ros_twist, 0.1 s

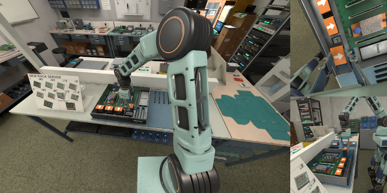R 436 242 135, 0 0 -100, 98 -22 0, 37. Base. Head -1 47. Camera 0 134 697, 68 -1 -73, -2 -100 0

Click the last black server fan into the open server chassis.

twist: {linear: {x: 0.015, y: 0.045, z: -0.096}, angular: {x: -0.02, y: 0.02, z: 0.14}}
gripper: {position: 0.026}
cmd_vel: {linear: {x: 0.000, y: 0.000}, angular: {z: 0.00}}
head: {pan: 0.00, tilt: 0.00}
